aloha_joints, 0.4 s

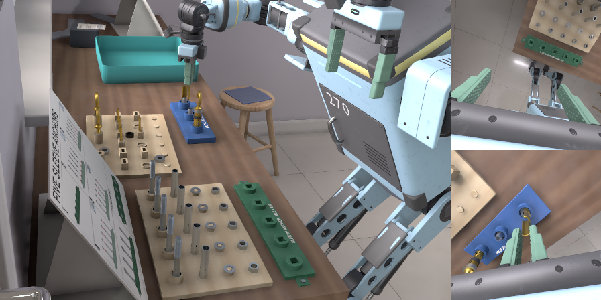R joints 133 100 -99 121 -91 93 -121, 342 -502 118, 0 0 -100, -62 -79 1, 14. L joints 24 137 39 108 143 -95 41, 368 278 419, 0 0 -100, 0 -100 0, 110. Torso joints 351. Base. Camera 907 907 689, -40 -79 -47, -91 41 9
[0.423, 2.393, 0.688, 1.891, 2.498, -1.662, 0.720, 1.00, 2.314, 1.746, -1.734, 2.119, -1.586, 1.624, -2.103, 0.13, 0.351, 0.000, 0.000, 0.000]

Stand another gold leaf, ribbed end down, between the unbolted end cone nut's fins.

[0.423, 2.393, 0.687, 1.891, 2.498, -1.662, 0.720, 1.00, 2.299, 1.734, -1.747, 2.091, -1.589, 1.600, -2.119, 0.00, 0.351, 0.000, 0.000, 0.000]
